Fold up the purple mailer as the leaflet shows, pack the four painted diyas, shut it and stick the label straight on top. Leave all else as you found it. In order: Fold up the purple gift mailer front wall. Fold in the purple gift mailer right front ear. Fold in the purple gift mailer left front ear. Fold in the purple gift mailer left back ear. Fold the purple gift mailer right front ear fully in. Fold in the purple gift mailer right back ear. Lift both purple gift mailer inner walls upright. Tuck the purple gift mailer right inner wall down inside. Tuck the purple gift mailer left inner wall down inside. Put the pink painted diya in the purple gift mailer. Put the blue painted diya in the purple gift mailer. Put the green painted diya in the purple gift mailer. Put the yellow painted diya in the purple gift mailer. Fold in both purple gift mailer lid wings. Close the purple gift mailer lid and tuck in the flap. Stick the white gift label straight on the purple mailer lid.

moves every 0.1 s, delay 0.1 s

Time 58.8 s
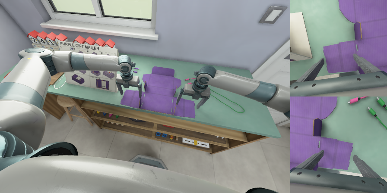C555 R568658344498600500598502480124e636580292 L474658363502600500598498479124e393571339 E511554

R499507499 L498507499499499500500
R499515498e498506500 L497514500
R499518498e497507500 L497518500
R499515499 L499515500
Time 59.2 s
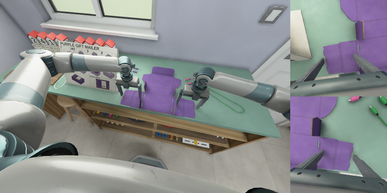C555 R568662343498600500598502480124e636582292 L473662363502600499598498480124e393573339 E511554

L500508499
R498506499500500500485 L502505498500500499484
hold
R498506499 L502505498
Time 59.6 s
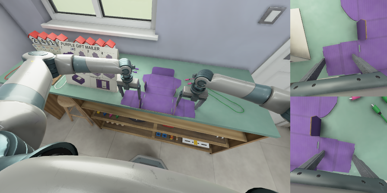C555 R568663344498600501598502480114e635582293 L473663364502600499598498480111e393574340 E511554

R497506499500500500500 L503505498500500500500
R497505499
R497504499499500497500 L503503498500500503500
R497501499498500493490 L504501498501500506496
R496498499497500488500 L504498498502500512500
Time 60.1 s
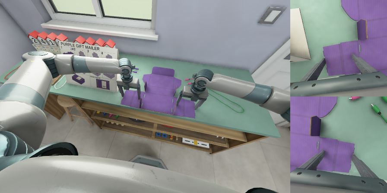C555 R568663344498600501598502480113e635582293 L473663364502600500598498480110e394574340 E511554

R495496500496500484500 L505495498503500515500e537492518
R494495500496500482500 L506494497504500518500
R492494500496500482500 L507493497504500519489
R491494501496500482488 L509493497504500518500
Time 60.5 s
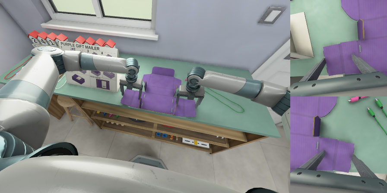C555 R568660344515599497597485480111e628580301 L474660364486599503597514481109e403571345 E511554

R492494500497500486500 L509494497503500514500
R498491499500499502500 L502490498499500498500
R508488497504499520500 L491487500495500480500e446491484
R522492493507500535500 L477491503492500465500e406490466
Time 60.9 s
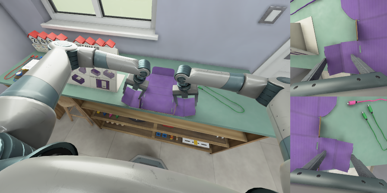C555 R567657344532595493593467481102e619578309 L474657363468595506593533482102e415569349 E511554

R534499489508500539460 L465498505492500461460
R532506491507500531460 L468506505494500469460
R519509496505500518480 L481509504497500482462
R505508500 L495508502
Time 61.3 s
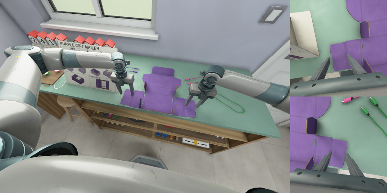C555 R576656342492600501598508480059e643579284 L465656364508600498598492480059e384567335 E511554

L500506501
hold
hold
hold
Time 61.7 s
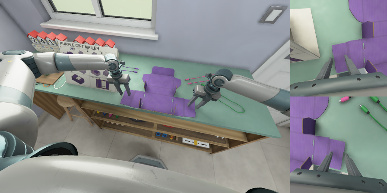C555 R577658342486599503597514480050e646580279 L464658365514599496597486480050e380569332 E511554

hold
hold
hold
R500500499
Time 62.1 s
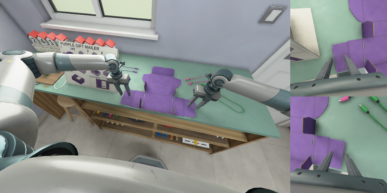C555 R577658342486599503597514480050e646580280 L464658365514599497597486480050e380569332 E511554

R500500499
hold
hold
R482501504499500494534e482500526 L518502496502500506534
R467503508498500488540 L534504494504500511540
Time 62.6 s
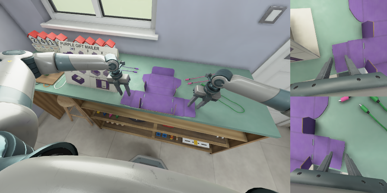C555 R577658342486599503597514480050e646580280 L464658365513599497597486480050e380569332 E511554

R467504509498500488540 L534505494504500510540
R483505505499500493535 L519505497502500506539
R496506500 L505506498
R499506497 L500507497
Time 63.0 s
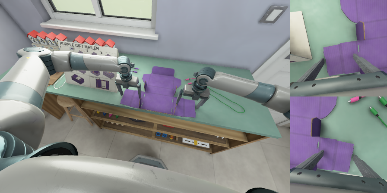C555 R568660344498600500598502480124e636581291 L473660363503600500598497480124e393570339 E511554

R499509498 L500509498
R500510499 L500510499
R499508500 L501508500
R498506500500500500484 L502506499500500500484
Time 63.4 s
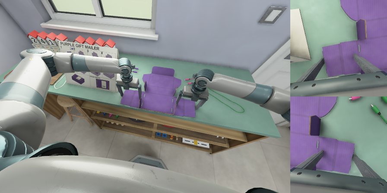C555 R568662344498600501598502480124e636582292 L473663364502600500598498480124e394572340 E511554

hold
R498506500 L503506499
hold
R498505500500500499495 L503505498500500500495
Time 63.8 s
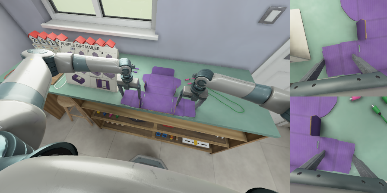C555 R568662345498600501598502480112e636583293 L474663364502600500598498480112e394572341 E511554

R498503500499500496500 L503502498501500505500
R497501500498500492500 L504499498502500510493
R496497500497500486500 L505496498503500515500
R495495500496500483489 L506494498504500518500e543491519
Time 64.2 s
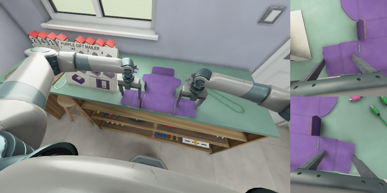C555 R568662345503600500598497480111e634582294 L474661364496600501598505480112e396571342 E511554

R494494501496501481500 L507494498504500518500
R492495501496500482489 L508494498504500518487
R491496501496500484500 L509495497503500516500
R489497501497500487500 L511497497503501513500
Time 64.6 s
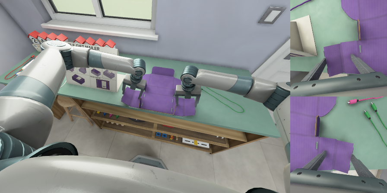C555 R567658345528596494594471480100e621580307 L474658364470595506593531482101e414568349 E511554

R491500501498499492500 L510499497502501508500
R493501500500499499500 L507500497500501500500
R502494499503499513500 L499495499496501485500
R511487496505499527491e558491457 L488489501493501471491e422491479
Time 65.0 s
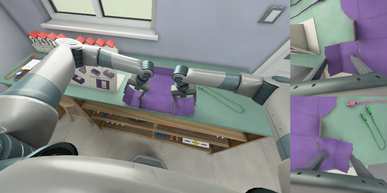C555 R566657345536593493591463481097e615579311 L475656363463593508591538482100e421567351 E511554

R525489493507500536500 L474490504492500462500e395489464
R534496490508500539461 L465497505492500459461
R531505491507500530500 L469504505494500469500
R519509496505500518500 L482509503497500482500
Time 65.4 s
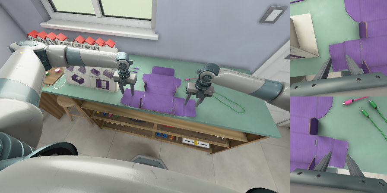C555 R574655342496600500598503480050e638577291 L467654364504600499598496480051e391564340 E511554

R505508500 L496507502
hold
hold
hold
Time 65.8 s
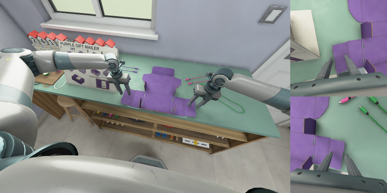C555 R577657342486599503597514480050e646579280 L464657365514599497597486480051e380567332 E511554

hold
hold
L500500499
hold
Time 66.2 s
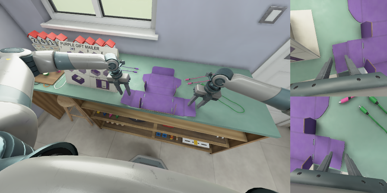C555 R577657342486599503597514480050e646579280 L464657365514599498597486480051e380567333 E511554

L500501499
hold
hold
hold
R497508501 L503508499
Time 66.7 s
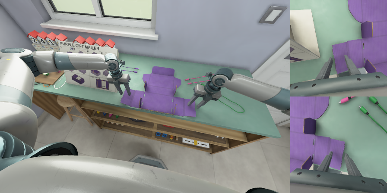C555 R577657342486599503597514480050e646579280 L464657365514599498597486480051e380567333 E511554

R494516502 L506515499
R491516502 L509515499
R492508501 L508507499
R494501500 L507494498
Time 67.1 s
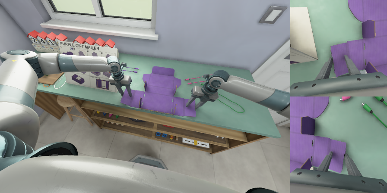C555 R575661343486599502597514480050e644581281 L466661365514599497597486480051e382569333 E511554

L507484497
L510476496
L515473496
L521474495
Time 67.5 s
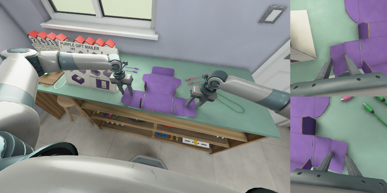C555 R575662343487599503597513480051e644582282 L469655364513599498597487480052e384567335 E511554

L525476494e517490512
L530482493e522492514
L530490492
L518500495500500503500
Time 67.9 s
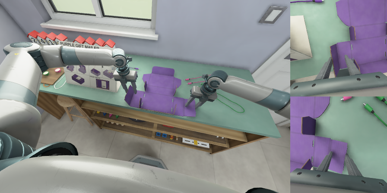C555 R575662343487599503597513480051e644582282 L477649363513599498597487480051e388564338 E511554

L503506498501500507475
L490507501502500510500
R498498500 L486505502503500510460
R497491500 L489504502502500507474
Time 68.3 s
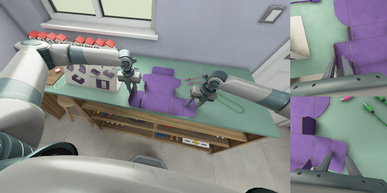C555 R574662343487599503597513480051e643582282 L478651363505600499598495480014e394564341 E511554

R495483500 L494503500
R489475501
R484473502
R478473504
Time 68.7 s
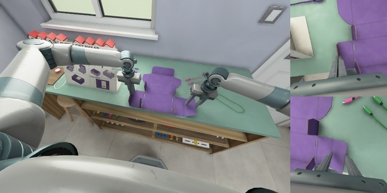C555 R573656343487599503597514480051e643580283 L476652363500600500598500480002e396564342 E511554

R474476505
R469483505e484495523
R469491505500500500500
R481501503499500496500
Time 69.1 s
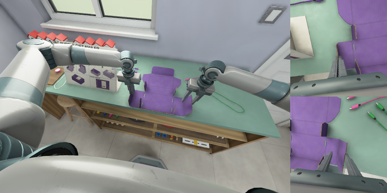C555 R565649345487599503597513480051e640577289 L476652363500600500598500480002e396564342 E511554

R497506500499500493475
R510507497498500490500
R514506496498500490460
R510504497499500493474
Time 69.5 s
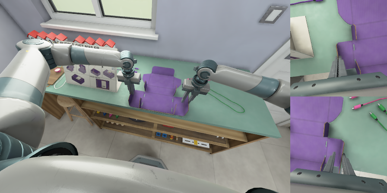C555 R564651345496600501598505480013e635577294 L476652363500600500598500480002e396564342 E511554

R505503498
R501501499500500499500
hold
hold
R499498499 L501498499
